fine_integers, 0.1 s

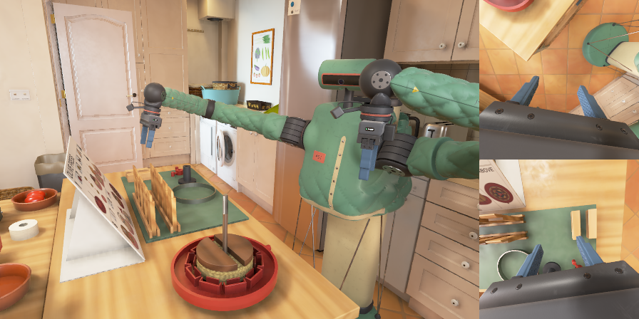R 710 -509 188, 24 -2 -97, -5 -100 1, 66. L 492 339 262, 0 0 -100, -94 -34 0, 76. Base. Camera 1151 674 476, -60 -75 -28, -79 62 2
70989,-50895,18848,31053,-814,3766,6561,49232,33940,26169,-25705,18033,35,7572,0,0,0

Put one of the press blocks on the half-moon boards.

70630,-55262,17015,30834,-2344,4053,6561,49240,33931,26169,-25709,18037,28,7572,-2,-1,-3
